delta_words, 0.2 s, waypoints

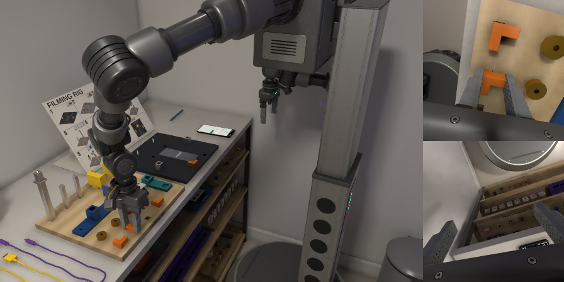R 234 606 1334, 0 100 0, -51 0 -86, 110. L -239 670 732, 3 100 -7, -91 5 42, 29. Base. Camera 703, -1 48 88, 100 2 0

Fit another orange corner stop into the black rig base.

R right 0 L up 21 close 29 B500500500
